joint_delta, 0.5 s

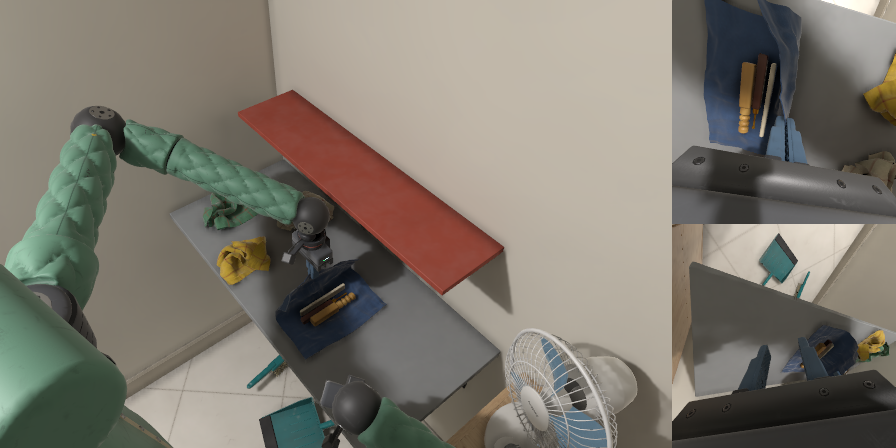R joints 77 35 -106 133 -137 57 -109, 510 67 114, 23 47 -85, -67 71 21, 40. L joints 88 68 -109 116 80 -71 53, 641 395 99, -1 -1 -100, -6 100 -1, 2. Torso joints 752. Base. Camera 208 -330 1164, 39 57 -72, 82 -57 0

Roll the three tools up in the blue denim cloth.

R500501500500501499499500 L448579536441680631283499 B500500500
